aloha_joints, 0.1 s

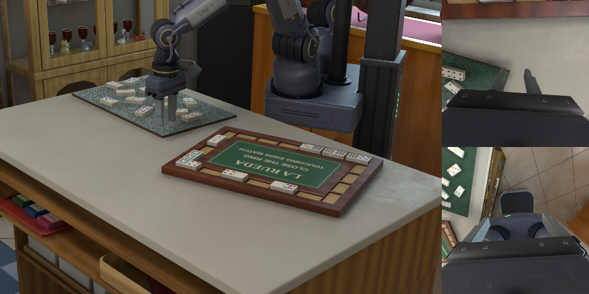R joints -52 16 -2 91 -12 89 52, 309 3 316, 0 0 -100, 0 -100 0, 110. L joints 79 22 32 93 -29 56 130, 294 576 65, 0 0 -100, 24 97 0, 37. Torso joints 482. Base. Camera -447 2178 713, 32 -87 -38, -93 -35 3
[1.371, 0.381, 0.555, 1.626, -0.515, 0.971, 2.274, 0.33, -0.913, 0.277, -0.034, 1.581, -0.211, 1.559, 0.910, 1.00, 0.482, 0.000, 0.000, 0.000]

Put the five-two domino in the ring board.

[1.198, 0.416, 0.542, 1.622, -0.566, 0.987, 2.431, 0.33, -0.912, 0.277, -0.034, 1.580, -0.211, 1.560, 0.910, 1.00, 0.482, 0.000, 0.000, 0.000]
